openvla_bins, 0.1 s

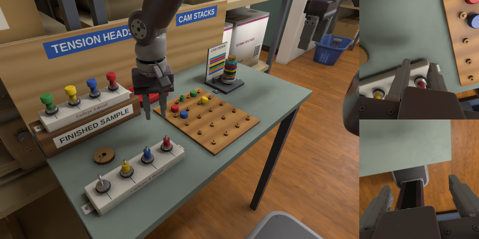R 421 -252 715, 0 78 62, 74 -42 53, 94. L -64 -18 595, 0 79 61, 98 -12 15, 30. Base. Camera 454, 1 -78 -62

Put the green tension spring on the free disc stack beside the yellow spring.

128 128 128 128 128 128 255 134 120 142 130 139 138 81 128 128 128
